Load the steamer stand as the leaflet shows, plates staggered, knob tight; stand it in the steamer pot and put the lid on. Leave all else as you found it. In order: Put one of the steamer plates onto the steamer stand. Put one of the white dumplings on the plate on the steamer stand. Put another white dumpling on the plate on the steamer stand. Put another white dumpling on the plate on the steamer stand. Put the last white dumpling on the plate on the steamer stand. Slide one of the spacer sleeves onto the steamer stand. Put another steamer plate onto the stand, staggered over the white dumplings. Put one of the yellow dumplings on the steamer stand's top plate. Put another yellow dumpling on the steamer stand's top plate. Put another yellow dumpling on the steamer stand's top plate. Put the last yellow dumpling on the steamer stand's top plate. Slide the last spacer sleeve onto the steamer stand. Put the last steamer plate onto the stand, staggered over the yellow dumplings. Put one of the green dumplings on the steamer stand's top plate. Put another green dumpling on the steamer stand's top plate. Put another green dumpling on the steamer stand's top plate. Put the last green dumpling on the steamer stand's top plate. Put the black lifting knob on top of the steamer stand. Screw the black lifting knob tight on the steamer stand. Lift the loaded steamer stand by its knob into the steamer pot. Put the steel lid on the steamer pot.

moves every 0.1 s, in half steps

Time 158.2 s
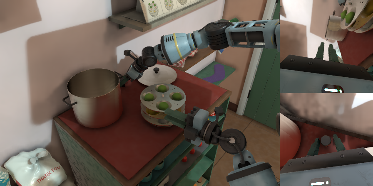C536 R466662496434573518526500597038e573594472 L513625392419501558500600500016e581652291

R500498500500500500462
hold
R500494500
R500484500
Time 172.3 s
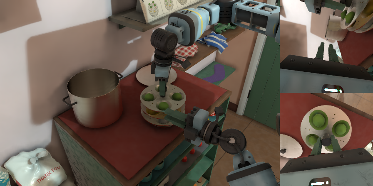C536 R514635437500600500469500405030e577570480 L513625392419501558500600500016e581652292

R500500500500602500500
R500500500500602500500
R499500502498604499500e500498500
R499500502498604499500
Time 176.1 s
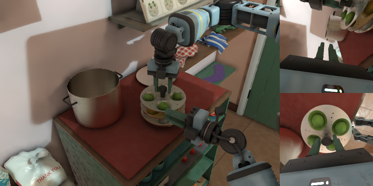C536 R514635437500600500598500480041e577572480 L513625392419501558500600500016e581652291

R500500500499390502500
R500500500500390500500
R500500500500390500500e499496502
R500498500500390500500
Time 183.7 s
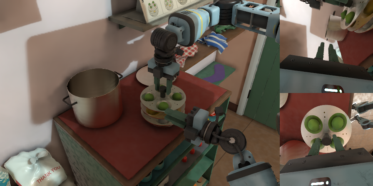C536 R514635437500600500579500439041e577571480 L513625392419501558500600500016e581652291

R500500500500436500500
R500500500500408500500e500496500
R500500500500398500500
R500500500499396502500
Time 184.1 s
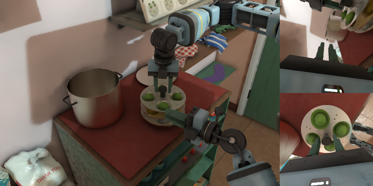C536 R514635437500600500600500495041e577571480 L513624392419500558500600500016e581652291

R500502500500396500500e502496501
R500500500502396501500
R500498500500398500500
R500500500500398500500
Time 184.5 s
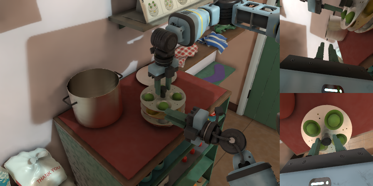C536 R514635437500600500574500567041e577571480 L513625392419501558500600500016e581652291

R500500500500396500500e500494500
R501500498500396500500
R500498500500398500500
R500500500500398500500e500496500
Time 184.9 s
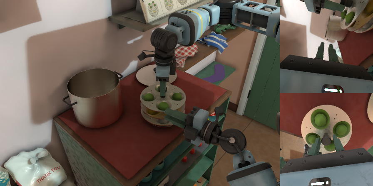C536 R515635437500600500506500600041e577571480 L513625392419501558500600500016e581652291

R500500500500396503500
R500500500500396503500
R500500500500398500500
R499500502501398498500e496494499
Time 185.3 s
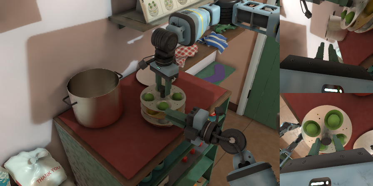C536 R515635437500600500434500575041e577571480 L513625392419501558500600500016e581652291

R500500500500396500500
R500500500500396500500
R500498500502398501500e500496500
R500500500502398501500
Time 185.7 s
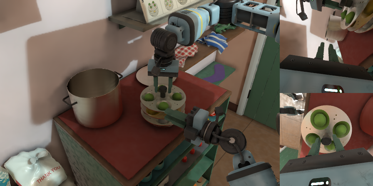C536 R514635437500600500400500507041e577570480 L513625392419501558500600500016e581652291

R500500500500396500500
R500502500500396500500e500498500
R500500500500398500500
R500498500500398500500
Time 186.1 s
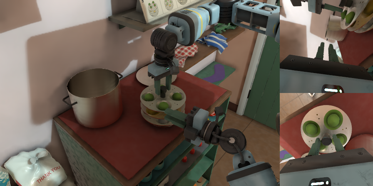C536 R514635437500600500424500435041e577569480 L513624392419501558500600500016e581652291

R500500500499396502500e502496501
R500502500499396502500
R500500500500398500500
R500498500502398501500
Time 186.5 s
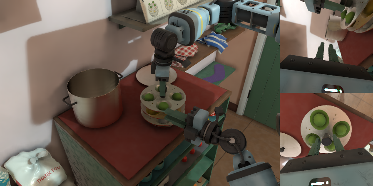C536 R515635437500600500492500400041e577569480 L513625392419501558500600500016e581652291

R500500500502396501500e500496500
R500500500500420500500
R500500500500462500500
R500500500500490500500
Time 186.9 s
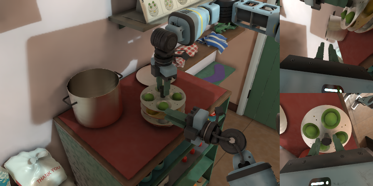C536 R514635437500600500546500411041e577569480 L513624392419501558500600500016e581652292

hold
R500500500500500500460
hold
hold
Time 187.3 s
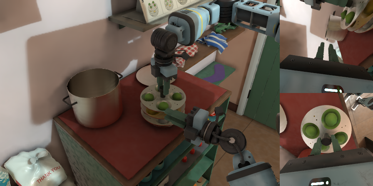C536 R515635437500600500547500412031e577569480 L513625392419501558500600500016e581652292

hold
R500500500500524500500
R500500500500566500500
R500500500500594500500e500498500
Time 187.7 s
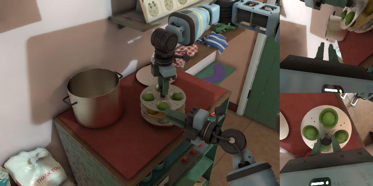C536 R515635437500600500525500403031e577569480 L513625392419501558500600500016e581652291

R500500500500602500500
R499500502498602499500
R499500502498604499500e500500500
R499500502500604500500
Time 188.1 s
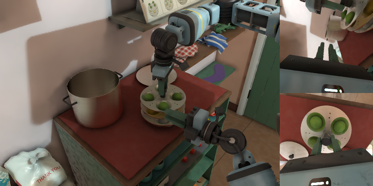C536 R515635436500600500450500413031e577569480 L513624392419500558500600500016e581652291

R499500502500602500500
R499500502500602500500e502498501
R499500502500604500500
R500500503500604500500
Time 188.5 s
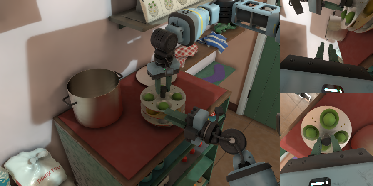C536 R514635436500600500404500473031e577570480 L513625392419501558500600500016e581652291

R500500503500604500500
R500500503500604500500e502498501
R500498503500602500500
R500498503498602499500
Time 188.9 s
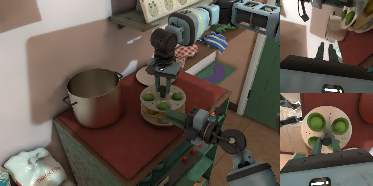C536 R514635436500600501412500548031e577570480 L513625392419501558500600500016e581652291

R502498501498604499500e503498500
R502498501500604500500
R502498501498602499500
R502498501498602499500e500500503
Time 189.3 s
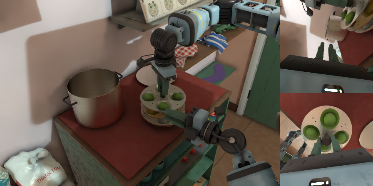C536 R514635437500600501472500596031e577570480 L513625392419501558500600500016e581651291

R502498501498604499500
R502498501498604499500
R502498501498602499500e503500500
R502498501498602499500
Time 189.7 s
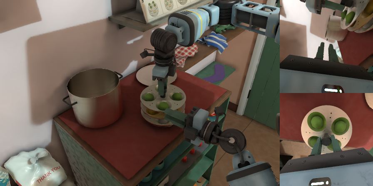C536 R514635437500600501547499588031e577571480 L513624392419500558500600500016e581652292

R502498501499604502500
R501498498500604500500e502500501
R500498500498604499500
R500498500499602502500
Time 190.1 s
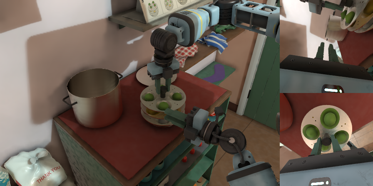C536 R514635437500600500596499529031e577571480 L513625392419501558500600500016e581652291

R500498500500602500500e502498501
R500498500500604500500
R500498500500604500500
R500498500500580500500
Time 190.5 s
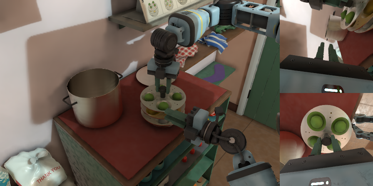C536 R515635437500600500589500454031e577572480 L513625392419501558500600500016e581652291

R500498500500538500500e502494501
hold
hold
R500498500500500500511
